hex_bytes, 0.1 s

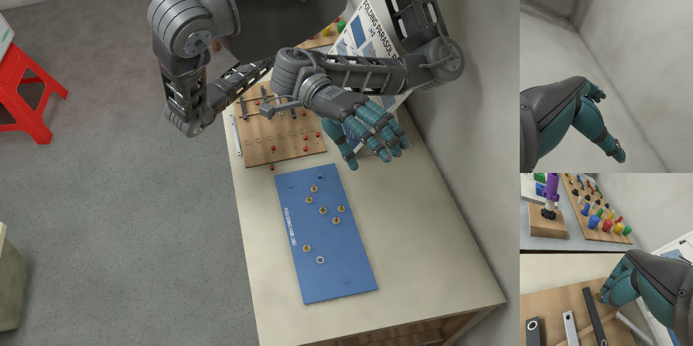R 0 1009 1101, 0 100 0, 58 0 81, 0, tips 15 35 125, 17 51 125, 6 43 71, -10 40 64. L 113 543 391, 47 55 -69, -31 84 45, 96, tips 15 12 123, 21 -106 124, 4 -106 125, -13 -107 122. Base. Camera 1048, -9 82 57, 99 11 0

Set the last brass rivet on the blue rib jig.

807808799800800800FFF800800800800800800800800800800800800800800800800800800000800800800800800800800800800800800800800800800
